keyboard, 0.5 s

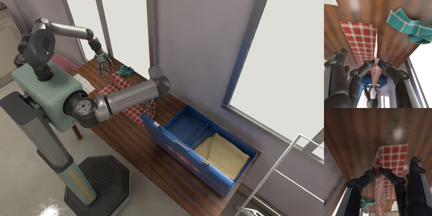R -61 1301 1033, -10 99 8, -64 -1 -76, 0, tips 0 -7 145, 23 84 143, 0 6 148, -23 78 145. L -398 1299 1329, 37 88 -30, 64 -1 76, 0, tips 0 7 145, 23 -77 146, 0 -7 148, -23 -78 145. Base. Camera 1452, 0 80 60, 100 0 0

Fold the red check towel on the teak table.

R> d2 f5 w2 L> d2 f6 w2
